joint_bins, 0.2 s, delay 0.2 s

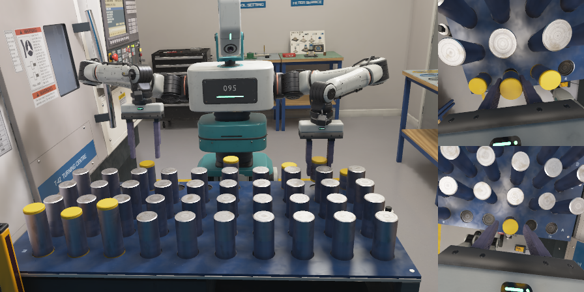R joints 126 61 -110 119 103 -87 55, 419 -267 123, 17 0 -99, 0 -100 0, 70. L joints 118 61 -115 112 -77 85 -132, 416 292 56, 0 0 -100, 0 -100 0, 50. Torso joints 384. Camera 1624 85 579, -94 -9 -34, -8 100 -4

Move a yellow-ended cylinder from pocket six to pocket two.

128 128 128 128 128 128 128 139 124 129 127 129 124 124 129 71 128
